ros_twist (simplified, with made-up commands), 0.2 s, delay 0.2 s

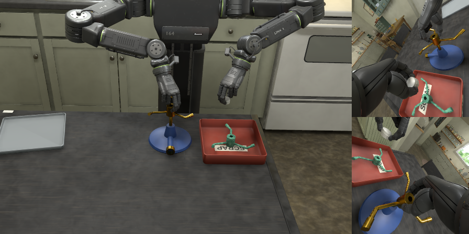R 483 -60 902, 2 -3 -100, 87 49 0, 23, tips 14 22 104, 20 58 105, 6 58 105, -8 36 47, -19 35 43. L 485 132 937, 0 0 -100, -78 63 0, 20, tips 12 -23 104, 20 -56 105, 5 -57 106, -9 -36 47, -18 -35 43. Base. Camera 1593 -93 1608, -83 4 -56, 2 100 4

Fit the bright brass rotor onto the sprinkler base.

right_twist: {linear: {x: 0.000, y: -0.001, z: -0.028}, angular: {x: 0.00, y: 0.00, z: 0.00}}
right_gripper: {position: 0.008}
right_thumb: {thumb_x: -0.002, thumb_y: 0.000, thumb_z: 0.005}
right_index: {index_x: 0.000, index_y: 0.000, index_z: 0.000}
right_middle: {middle_x: 0.000, middle_y: 0.000, middle_z: 0.000}
right_ring: {ring_x: 0.000, ring_y: 0.000, ring_z: 0.000}
right_little: {little_x: 0.000, little_y: 0.000, little_z: 0.000}
left_twist: {linear: {x: 0.000, y: 0.000, z: 0.000}, angular: {x: 0.00, y: 0.00, z: 0.00}}
left_gripper: {position: 0.005}
left_thumb: {thumb_x: 0.000, thumb_y: 0.000, thumb_z: 0.000}
left_index: {index_x: 0.000, index_y: 0.000, index_z: 0.000}
left_middle: {middle_x: 0.000, middle_y: 0.000, middle_z: 0.000}
left_ring: {ring_x: 0.000, ring_y: 0.000, ring_z: 0.000}
left_little: {little_x: 0.000, little_y: 0.000, little_z: 0.000}
cmd_vel: {linear: {x: 0.000, y: 0.000}, angular: {z: 0.00}}
